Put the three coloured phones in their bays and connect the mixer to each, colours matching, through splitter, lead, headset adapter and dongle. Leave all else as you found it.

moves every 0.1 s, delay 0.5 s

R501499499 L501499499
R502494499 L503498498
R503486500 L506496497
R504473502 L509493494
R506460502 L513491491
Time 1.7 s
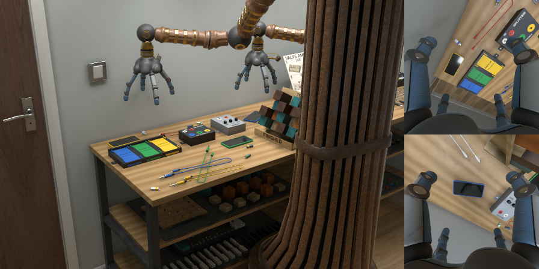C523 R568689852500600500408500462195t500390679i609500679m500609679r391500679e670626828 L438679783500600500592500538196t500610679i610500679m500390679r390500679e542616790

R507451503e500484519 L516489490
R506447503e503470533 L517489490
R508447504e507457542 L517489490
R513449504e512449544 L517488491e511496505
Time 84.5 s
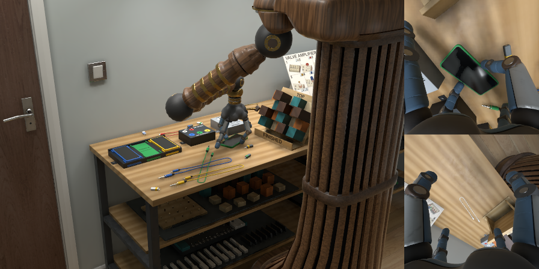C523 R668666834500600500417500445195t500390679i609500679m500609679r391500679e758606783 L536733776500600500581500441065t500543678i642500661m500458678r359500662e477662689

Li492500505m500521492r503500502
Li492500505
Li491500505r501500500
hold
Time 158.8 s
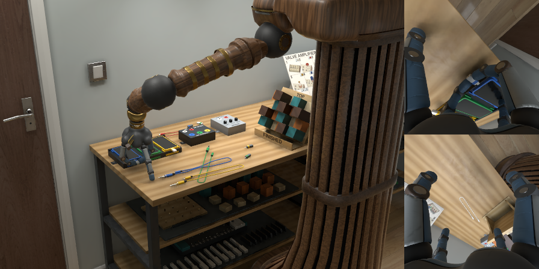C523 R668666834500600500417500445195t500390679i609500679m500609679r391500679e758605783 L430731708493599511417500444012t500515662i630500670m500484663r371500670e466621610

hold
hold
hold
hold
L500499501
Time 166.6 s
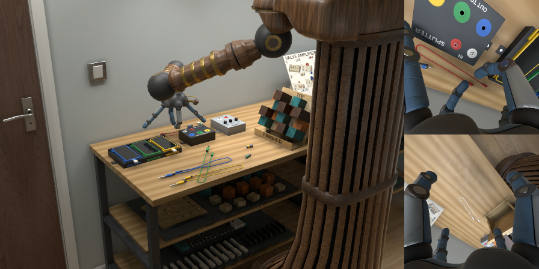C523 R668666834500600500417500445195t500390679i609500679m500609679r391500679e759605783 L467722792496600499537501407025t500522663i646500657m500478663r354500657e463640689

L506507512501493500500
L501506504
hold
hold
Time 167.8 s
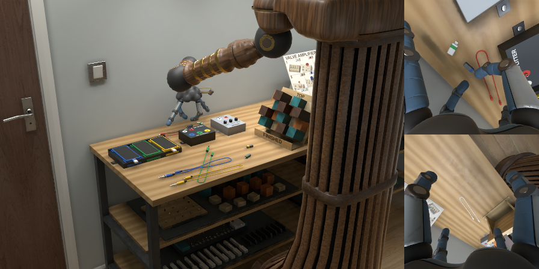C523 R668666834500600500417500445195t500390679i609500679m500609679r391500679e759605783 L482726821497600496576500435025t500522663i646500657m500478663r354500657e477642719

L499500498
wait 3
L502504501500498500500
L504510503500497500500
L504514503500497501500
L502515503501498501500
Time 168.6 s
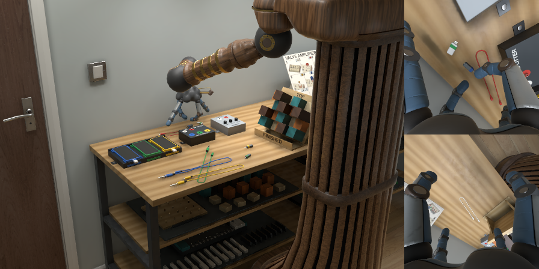C523 R668666834500600500417500445195t500390679i609500679m500609679r391500679e759605783 L481726820497600497576500435025t500522663i646500657m500478663r354500657e477642719

L501515501501499500500
L500514499
L500509498e504501504
L500505499e502498504
hold
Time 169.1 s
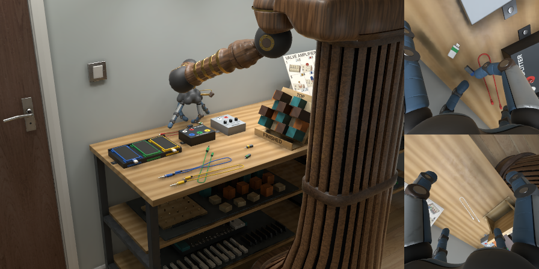C523 R668666834500600500417500445195t500390679i609500679m500609679r391500679e759605783 L483730822497600496578500437025t500522663i646500657m500478663r354500657e480644721

Li501500499
Lt500501500
Li499500500
Li499500501
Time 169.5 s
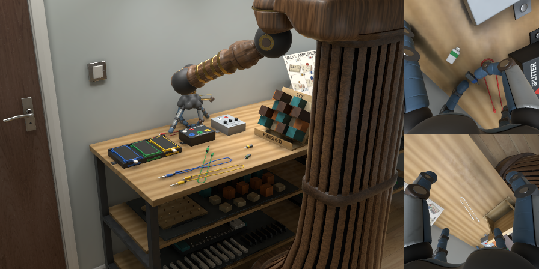C523 R668666834500600500417500445195t500390679i609500679m500609679r391500679e759605783 L483736822497600496578500438025t500522663i646500657m500478663r354500657e482646722

L500500498t500500501
L500501498t500498501m500503500
Lt500496500m499505500
Lt500495500
L500502499t500495500m500505500
Lt500495500m500505500
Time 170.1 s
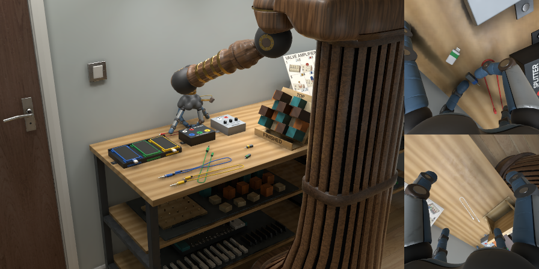C523 R668666834500600500417500445195t500390679i609500679m500609679r391500679e759605783 L483737822497600497578500438025t500522662i647500657m500478663r354500657e482646722

Lt500496501
L499502498t500496501m500504501
Lt500498499i499500501m500503498r501500501
Lt500495496i496500504m500509494r504500503
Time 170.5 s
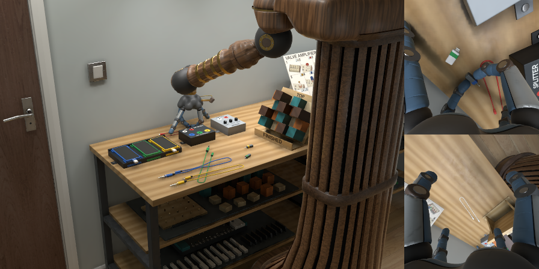C523 R668666834500600500417500445195t500390679i609500679m500609679r391500679e759605783 L483737822497600497578500438016t500518662i647500657m500482663r354500657e482646722

Lt500491493i492500507m500515489r508500507
Lt500490493i491500508m500515489r508500506
L500502499r508500506
Li490500508r508500506
Li490500508r508500506
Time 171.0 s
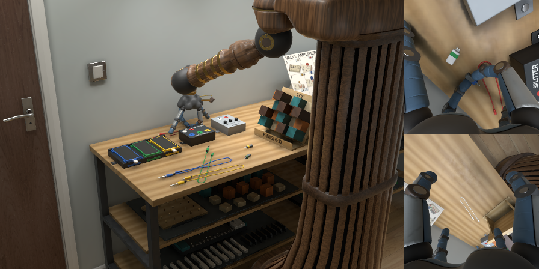C523 R668666834500600500417500445195t500390679i609500679m500609679r391500679e759605783 L483737822497600497578500438008t500514663i646500657m500486663r354500657e482646722

hold
L499503498
Li492500506r508500505
hold
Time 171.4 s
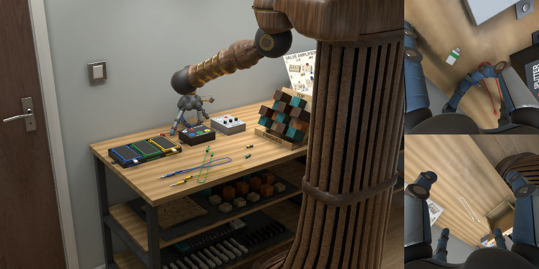C523 R668666834500600500417500445195t500390679i609500679m500609679r391500679e759605783 L483737822498600498578500438006t500513662i644500659m500487662r362500664e482646721

hold
L500502498t500487489m500521483r508500505
L500500498t500483486i492500506m500526477
L500496498500500500500r508500505
L500491498i492500506r508500505
L499485496500501500500i492500506r508500505
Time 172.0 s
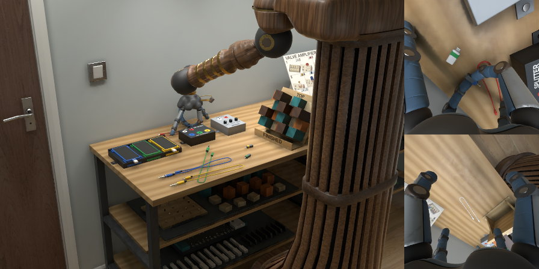C523 R668666834500600500417500445195t500390679i609500679m500609679r391500679e758605783 L483737822498600498578500438006t500513662i643500660m500487662r365500666e482646721

L498479493500502500500i492500505r509500505
L495476484500507500500i492500505r508500504
L491475474500512500500i492500505e480492476
L487476463501516500500i492500505r504500502e475492465
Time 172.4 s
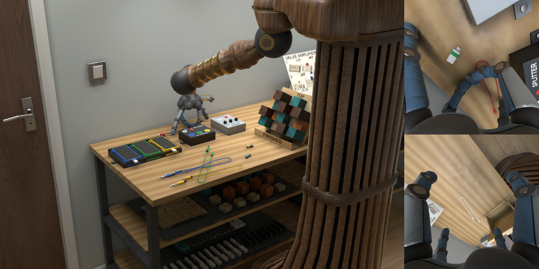C523 R668666834500600500417500445195t500390679i609500679m500609679r391500679e758605783 L483736822498600498578500438006t500512662i638500664m499487662r370500670e481646721

L484478456500520500500i491500505r504500501e475492458
L483484452500521500500e478494455
L483490450500522500500i495500503e481495453
L482495449499522500500i496500502e484494452
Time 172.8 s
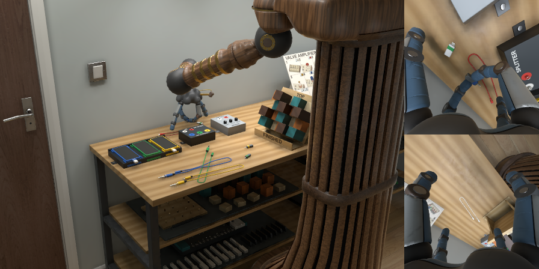C523 R668666834500600500417500445195t500390679i609500679m500609679r391500679e759605783 L481727818497600499573501432006t500512662i629500670m499487662r380500675e477644716

L481498448499521500500e487494451
L481500448500521501500e489493450
L481501447500521501500
L481500447499521500500
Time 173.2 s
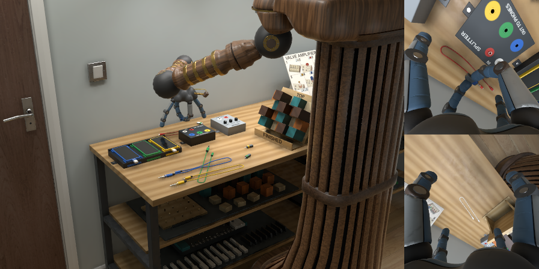C523 R668666834500600500417500445195t500390679i609500679m500609679r391500679e759606783 L475718799496600501550503413006t500512662i619500675m499487662r385500677e466641697

L482500448499521500500
L482501449499521501500e498486452
L482502448499521502500e500483452
L482502449500521502500e503483452
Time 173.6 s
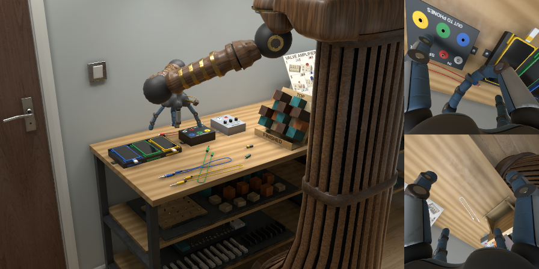C523 R668666834500600500417500445195t500390679i609500679m500609679r391500679e759606783 L466718777495600504518505402006t500512662i616500677m499487662r385500677e459638673

L482503449500521502500e505483453
L482503449499521502500
L482502449499521502500
L482502449500521502500
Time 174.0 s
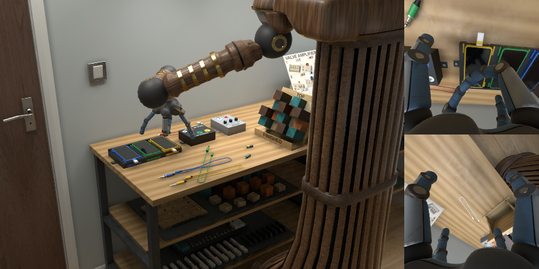C523 R668666834500600500417500445195t500390679i609500679m500609679r391500679e759606783 L458718754494600505485504401006t500512662i616500677m499487662r385500677e457634650

L482503449500521501500
L483503449499520501500
L483503451499519502500e513478468
L486505461500516502500
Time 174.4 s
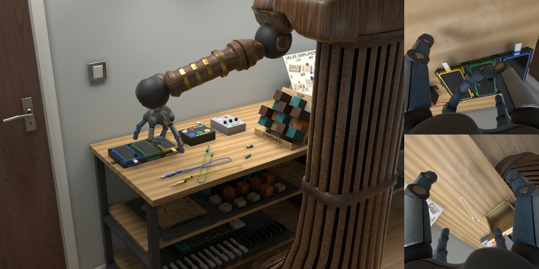C523 R668666834500600500417500445195t500390679i609500679m500609679r391500679e758606783 L449719732493599507454503411006t500512662i616500677m499487662r385500677e460626627

L488507472500513501500
L492510485499507501500
L496512495499503501500
L499510500500501500500
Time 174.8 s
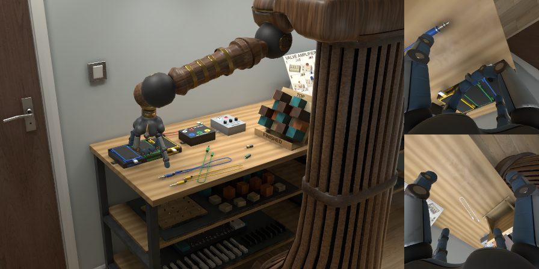C523 R668666834500600500417500445195t500390679i609500679m500609679r391500679e758606783 L441721709493599509428501431006t500512662i616500677m499487662r385500677e466618608

L500506501
L500502500
hold
hold
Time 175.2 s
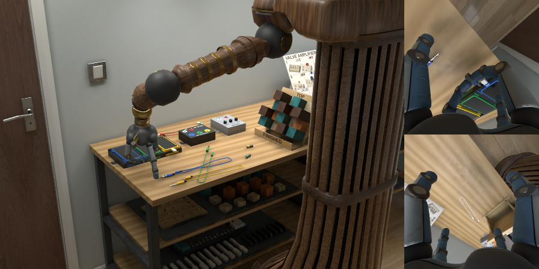C523 R668666834500600500417500445195t500390679i609500679m500609679r391500679e758606783 L436725699493599510418500443006t500512662i616500677m499487662r385500677e470613600

hold
hold
hold
L501499500
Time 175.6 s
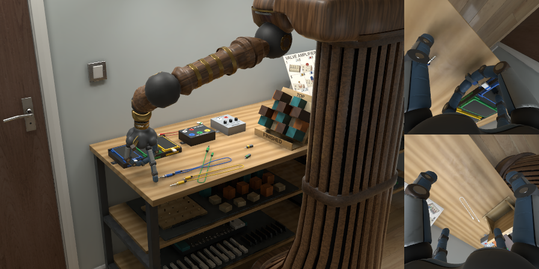C523 R668666834500600500417500445195t500390679i609500679m500609679r391500679e758606783 L436728699493599510417500444006t500512662i616500677m499487662r385500677e470616601

hold
L501499500
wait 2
L500502500t500484487i499500500m501525479
L500504501t500488490i498500501m501520484r501500501
L500505501t500491493i497500501m501515489r502500501
L500505500t500494496m501511493
L500505500t500495497i499500500m501508495r501500501
L500505500t500496498i501500499m500507496
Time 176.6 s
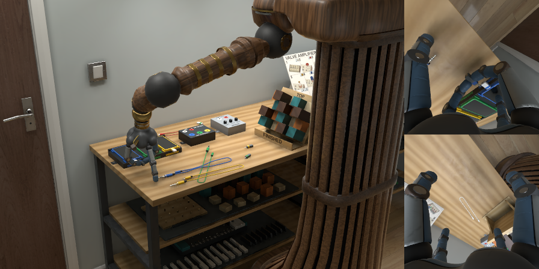C523 R668666834500600500417500445195t500390679i609500679m500609679r391500679e758606783 L436728700493599510417500444006t500512662i616500677m499487662r385500677e470616601

L500506501t500497498i502500499m500506497r499500500
L500507501i504500498m500505497r496500498
L500507500t500497498i507500497m500504497r493500497
Lt500498498i509499496r492500496
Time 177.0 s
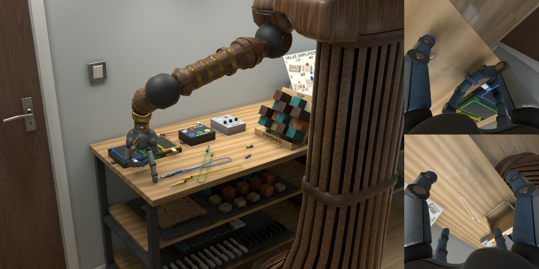C523 R668666834500600500417500445195t500390679i609500679m500609679r391500679e758605783 L436729700492599511417500444006t500513662i613500678m500487662r385500677e470617602

Li510499495m500504497r492500496
Li509500495r493500496
Li508500495m500503498r493500496
Li507500496r494500497
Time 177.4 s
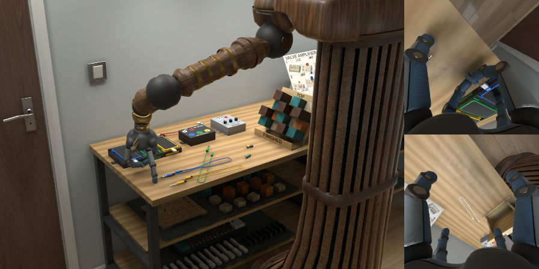C523 R668666834500600500417500445195t500390679i609500679m500609679r391500679e758606783 L435730701492599511417500444007t500513663i616501677m500486663r384500677e470618602

Li505500497r495500497
Lt500498499i504500498r497500498
Li502500498r498500498
Li502500499
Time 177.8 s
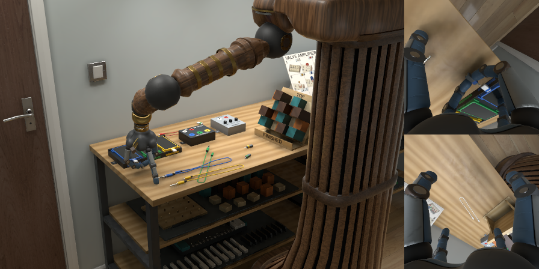C523 R668666834500600500417500445195t500390679i609500679m500609679r391500679e758606783 L435731701493599511417500444008t500514663i626500672m500486663r373500671e469618603

Lr498500499
Li501500499
L499500500
L498500500
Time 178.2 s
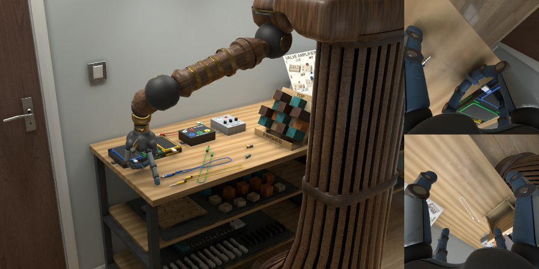C523 R668666834500600500417500445195t500390679i609500679m500609679r391500679e758606783 L435732701493599510417500444008t500514663i634500667m500486663r367500667e469618603

L498500501i501500499r499500499
L498499501
L499499501
hold
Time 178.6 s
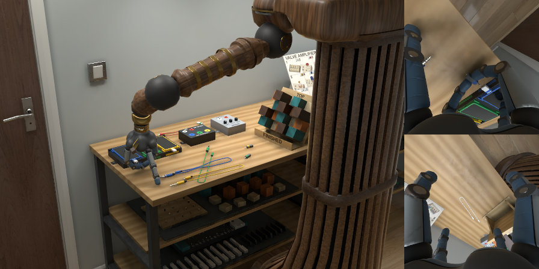C523 R668666834500600500417500445195t500390679i609500679m500609679r391500679e758605783 L435732701493599510417500444008t500514663i635500666m500486663r364500666e469618603

hold
hold
hold
hold
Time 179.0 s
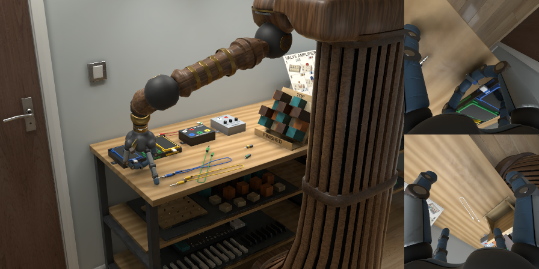C523 R668666834500600500417500445195t500390679i609500679m500609679r391500679e758605783 L434732701493599510417500444008t500514663i636500665m500486663r363500665e469619604

hold
L501499500
L500500501
L500500502
L500500502
L500500501
L500500501
L500500501
L499500501
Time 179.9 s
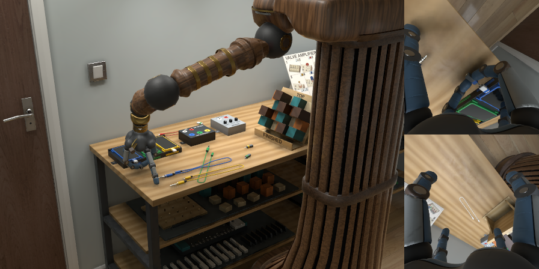C523 R668666834500600500417500445195t500390679i609500679m500609679r391500679e758605783 L434732702493599510417500444008t500514663i636500665m500486663r363500665e469619604

L499499502
L499499502
hold
hold
